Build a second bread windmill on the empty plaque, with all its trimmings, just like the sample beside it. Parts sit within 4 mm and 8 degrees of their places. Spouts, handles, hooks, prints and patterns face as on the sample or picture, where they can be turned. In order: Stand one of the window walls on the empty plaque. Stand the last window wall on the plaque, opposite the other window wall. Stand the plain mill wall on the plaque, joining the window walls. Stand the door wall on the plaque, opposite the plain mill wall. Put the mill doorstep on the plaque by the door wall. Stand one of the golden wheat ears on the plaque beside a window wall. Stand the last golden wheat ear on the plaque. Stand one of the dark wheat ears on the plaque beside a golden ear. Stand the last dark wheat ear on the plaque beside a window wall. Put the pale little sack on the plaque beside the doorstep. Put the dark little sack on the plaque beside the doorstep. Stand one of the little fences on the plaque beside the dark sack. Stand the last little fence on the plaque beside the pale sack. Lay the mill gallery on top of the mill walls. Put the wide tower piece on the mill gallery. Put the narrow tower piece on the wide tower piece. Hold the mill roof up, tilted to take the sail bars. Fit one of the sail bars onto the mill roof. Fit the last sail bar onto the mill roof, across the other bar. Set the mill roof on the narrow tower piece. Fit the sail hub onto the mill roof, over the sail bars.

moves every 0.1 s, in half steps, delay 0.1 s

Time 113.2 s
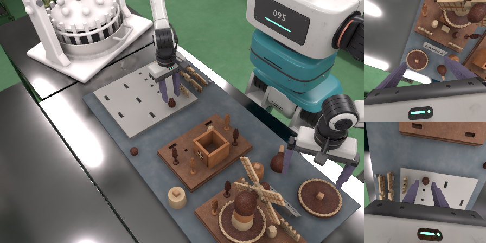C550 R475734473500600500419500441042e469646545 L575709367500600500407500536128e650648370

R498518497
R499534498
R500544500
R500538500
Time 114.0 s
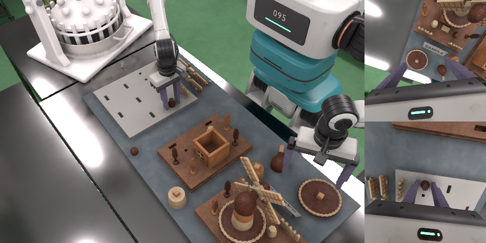C550 R475744473500600500419500441042e468651543 L575709367500600500407500536128e650648370

R500500500500500500482
hold
hold
hold
hold
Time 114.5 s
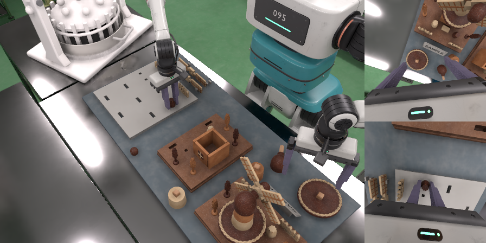C550 R475744473500600500419500441027e468651543 L575709367500600500407500536128e650648370

R500500500500500500496
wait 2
R500488500
R501474497
R502460492
R506454480
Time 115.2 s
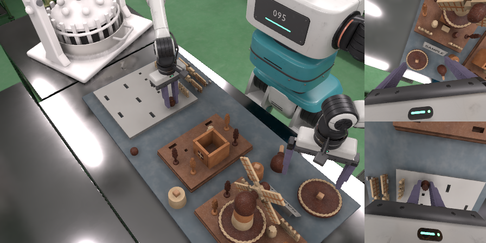C550 R475740472500600500419500441027e468649543 L575709367500600500407500536128e650648370

R513454451
R518462424e502478425
R523474407e506480410
R524482401
